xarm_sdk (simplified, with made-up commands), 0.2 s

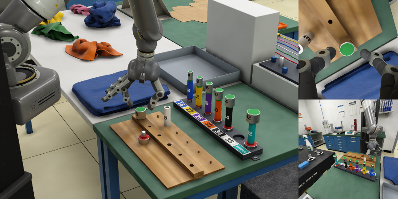R 497 -154 90, -5 11 -99, -36 93 12, 51, tips 0 -38 176, 30 125 157, 0 36 178, -30 125 157. Base. Camera -796 -890 879, 78 42 -46, 47 -88 -2
arm.set_servo_cartesian([497.4, -154.2, 90.3, 173.2, -0.3, -158.9])
arm.set_gripper_position(283)
arm.move_thumb(0.0, -38.1, 175.7)
arm.move_index(30.3, 124.8, 156.9)
arm.move_middle(0.0, 35.9, 178.1)
arm.move_ring(-30.3, 124.7, 156.9)
base.move(0.0, 0.0, 0.0)

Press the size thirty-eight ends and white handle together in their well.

arm.set_servo_cartesian([497.5, -154.1, 79.1, 172.9, 0.1, -158.9])
arm.set_gripper_position(233)
arm.move_thumb(0.0, -33.1, 175.7)
arm.move_index(30.3, 124.1, 156.8)
arm.move_middle(0.0, 31.0, 178.1)
arm.move_ring(-30.3, 124.8, 156.8)
